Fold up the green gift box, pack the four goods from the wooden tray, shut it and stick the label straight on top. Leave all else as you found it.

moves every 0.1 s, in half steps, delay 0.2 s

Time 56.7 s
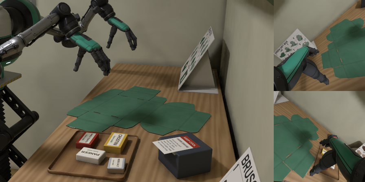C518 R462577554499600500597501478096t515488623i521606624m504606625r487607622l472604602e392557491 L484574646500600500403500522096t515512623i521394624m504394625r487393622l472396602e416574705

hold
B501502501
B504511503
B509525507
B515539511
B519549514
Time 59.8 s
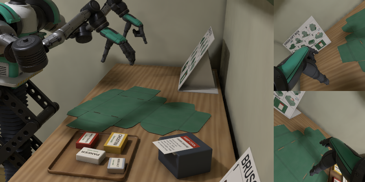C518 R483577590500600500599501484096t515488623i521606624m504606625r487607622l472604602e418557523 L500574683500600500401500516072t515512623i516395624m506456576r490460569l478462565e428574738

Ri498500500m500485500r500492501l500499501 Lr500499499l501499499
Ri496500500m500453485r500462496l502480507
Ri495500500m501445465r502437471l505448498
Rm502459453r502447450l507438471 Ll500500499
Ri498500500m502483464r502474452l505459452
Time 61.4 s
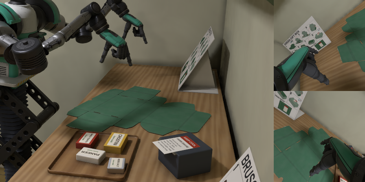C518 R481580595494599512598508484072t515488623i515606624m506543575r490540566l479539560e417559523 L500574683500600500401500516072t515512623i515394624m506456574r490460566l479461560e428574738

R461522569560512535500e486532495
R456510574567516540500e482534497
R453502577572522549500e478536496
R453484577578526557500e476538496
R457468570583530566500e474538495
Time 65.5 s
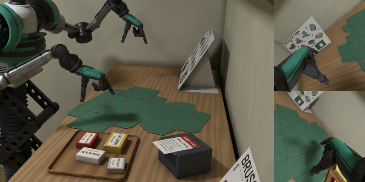C518 R467605563517598504596482520072t515488623i515606624m506543575r490540566l479539560e365589516 L500574683500600500401500516072t515512623i515394624m506456574r490460566l479461560e428574738

R442546514 L556550412496520495500
R455556510 L557548414498520492500
R473554507 L557550414498520492500
R487542506 L558552416498518492500
R497524503 L558554416496518493500
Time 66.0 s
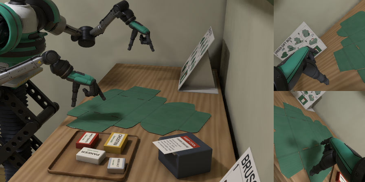C518 R457612565517599504596483520072t515488623i515606624m506543575r490540566l479539560e353589517 L510582669503600498404503527072t515512623i515394624m506456574r490460566l479461560e435579728

R500510500 L558556416495520491500
L556556416495520491500
L556558418497520490500
L554558419498520492500
L553564421496520493500
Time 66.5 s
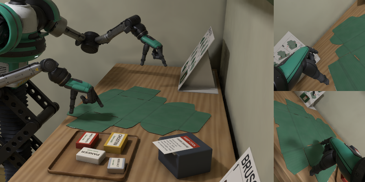C518 R455618565517599504596483520072t515488623i515606624m506543575r490540566l479539560e350590519 L524595648507600495410509543072t515512623i515394624m506456574r490460566l479461560e442584713

L551566423495518491500
L547572431495518491500
L535564447498516492500
L522554467498512494500
L511530487
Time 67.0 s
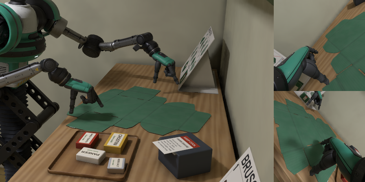C518 R455618565517599504596483520072t515488623i515606624m506543575r490540566l479539560e350590519 L538611629512599491419515557072t515512623i515394624m506456574r490460566l479461560e447585697

L503512497
hold
hold
hold
R504516499 L504516499
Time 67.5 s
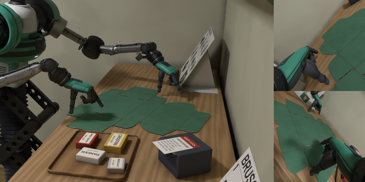C518 R455618565517599504596483520072t515488623i515606624m506543575r490540566l479539560e350590519 L541618624513599490422517561072t515512623i515394624m506456574r490460566l479461560e448585692

R506530498 L506530498
R506534498 L504536499
R502526499 L502526499
hold
R498508501 L499514502
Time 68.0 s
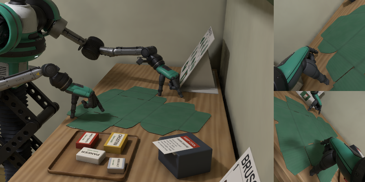C518 R456623565517599504597483520072t515488623i515606624m506543575r490540566l479539560e350591520 L542623624514598489422517561073t515513623i515394624m506456574r490460566l479461560e447586691

hold
hold
R511506501 L489508499
R518502505 L480504495t501499501
R520502505t502500500 L478502494
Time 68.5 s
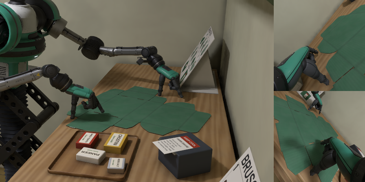C518 R456624565516599503597484520071t514488623i515606624m506543575r490540566l479539560e350591520 L542623624513599490422517561072t515513623i515394624m506456574r490460566l479461560e447586690

R516502504t502503501 L484502496t503500500
R513502503 L490502503
R515500502t501505502 L494504514t503500500
R521502500499498498500t501505502 L493504529498498501500
R530502502499496498500t501506502 L493506543498496501500t503502500
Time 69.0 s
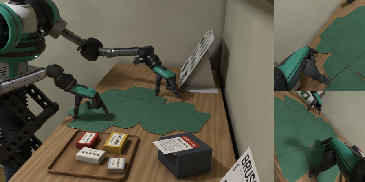C518 R460624566516599503597484520075t515484622i515606624m506543575r490540566l479539560e354593521 L538623623514599490422517561071t514511623i515394624m506456574r490460566l479461560e446588692

R538502504t500508503 L492506554t502503499
R545502506501496498500 L490506561500496500500t501503499
R548502508501496498500t500509503 L489506563500494500500t499504499
R548502508501496498500 L486506562t498503499
R545502506502496499500t501509503 L486506556500496500500t498503499
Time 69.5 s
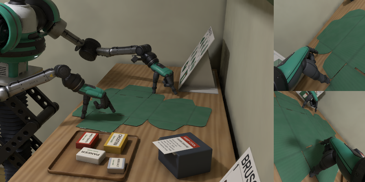C518 R468624567516599504596484523075t515485622i515606624m506543575r490540566l479539560e362596522 L536623635514599490421517558070t518511623i515394624m506456574r490460566l479461560e443590701

R541502505 L489506549t498502499e481500543
R531502506499498498500 L491506536500498500500t498502499
R520502505 L494504524500498500500t498502499
R511504503 Lt498501499
R504504501501500498500 Lt498501499
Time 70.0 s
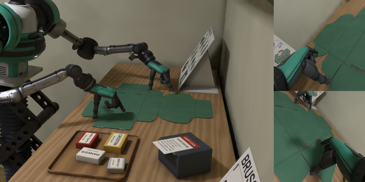C518 R477624569515599504595484526071t515489623i515606624m506543575r490540566l479539560e372598524 L533623646514598490419517556072t516513623i515394624m506456574r490460566l479461560e438591711

L501504502t499500499
Lt500499500
R502504501t501505501 Lt499496501
Lt499495502
Rt502504501 Lt501494502
Lt500494501
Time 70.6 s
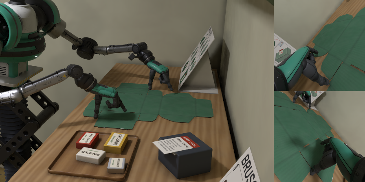C518 R478624569516599504595484526071t515489623i515606624m506543575r490540566l479539560e373599524 L532623647514599490419517556072t516513622i515394624m506456574r490460566l479461560e437591712

Lt499495501
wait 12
Rt502505501
hold
Lt498496500
Rt503504501
hold
Rt502503500
hold
Lt500498501
Rt504503501
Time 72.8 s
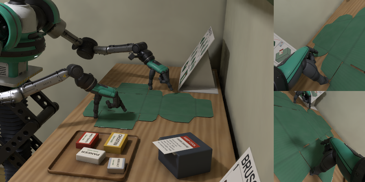C518 R478624569516599504595484526071t515489623i515606624m506543575r490540566l479539560e373599524 L532623647514599490419517556068t515508623i515394624m506456574r490460566l479461560e438591712

Rt503503501
Rt502503501
Lt500498500
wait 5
Rt501503501 Lt501499501
hold
hold
Rt501504501
